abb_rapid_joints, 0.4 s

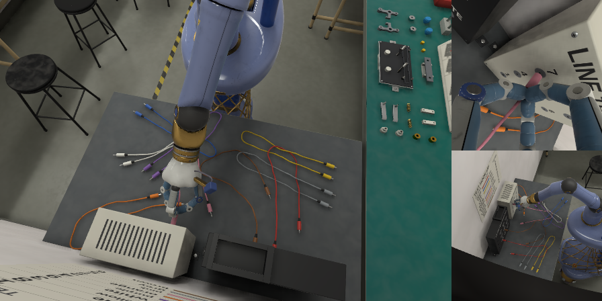R joints -29 35 -28 118 -17 -18 94, 645 36 167, 74 -2 -68, 30 -88 36, 0, tips 0 -8 134, 5 3 131, -8 6 134. Torso joints 573. Base. Camera 727 165 809, -39 -7 -92, -22 98 2
MoveAbsJ [-29.4,35.5,-28.2,117.9,-17.4,-17.9,94.3], vmax, fine, tool0;
g_MoveTo 0.0;
Set_thumb [0.0,-8.3,133.6];
Set_index [5.1,3.3,131.0];
Set_middle [-7.6,6.0,133.9];
Set_torso [573.3];
Set_base [0.0,0.0,0.0];

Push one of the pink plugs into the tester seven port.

MoveAbsJ [-28.6,36.6,-27.7,115.7,-17.7,-17.4,94.6], vmax, fine, tool0;
g_MoveTo 5.4;
Set_thumb [0.0,6.8,121.5];
Set_index [-9.3,-5.7,117.4];
Set_middle [10.9,-6.5,115.3];
Set_base [0.1,0.0,0.0];
